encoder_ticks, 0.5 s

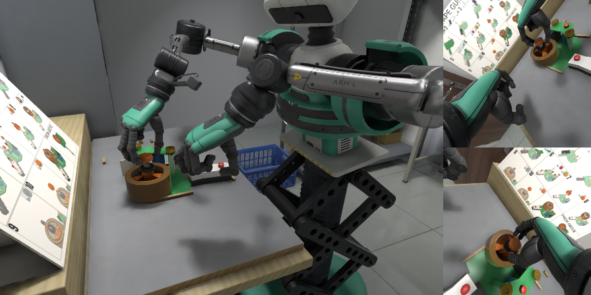R joints 117 31 -102 105 73 -61 57, 532 10 129, -1 -1 -100, 91 41 -1, 42, tips 15 19 124, 24 75 125, 6 75 126, -10 39 64, -22 39 59. L joints 142 77 -122 133 82 -60 36, 443 199 153, 1 0 -100, -92 39 -1, 26, tips 16 -19 107, 17 -75 107, 7 -44 74, -10 -41 66, -21 -39 59. Torso joints 209. Base. Camera 587 643 440, -33 -84 -43, -93 36 -1
3374,2398,889,3239,2879,1355,2695,42,15,19,124,24,75,125,6,75,126,-10,39,64,-22,39,59,3665,2929,665,3566,2980,1366,2458,26,16,-19,107,17,-75,107,7,-44,74,-10,-41,66,-21,-39,59,209,0,0,2048

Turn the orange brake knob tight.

3221,2411,1040,3044,3282,1368,1752,42,15,19,124,24,75,125,6,75,125,-10,40,66,-21,39,59,3660,2928,661,3565,2975,1370,2459,26,16,-18,106,17,-75,107,7,-44,74,-10,-41,66,-21,-39,58,212,0,0,2048
